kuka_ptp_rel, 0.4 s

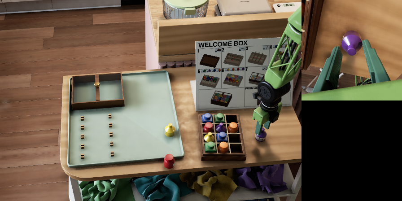R joints 19 28 144 1 8 -1, 510 -154 47, 0 0 -100, -32 -95 0, 40. Torso joints 629. Base. Camera 252 1066 1436, 38 -58 -72, -84 -54 0

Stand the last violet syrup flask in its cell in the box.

PTP_REL {A1 -0.03, A2 0.74, A3 0.12, A4 0.03, A5 -0.82, A6 0.00}
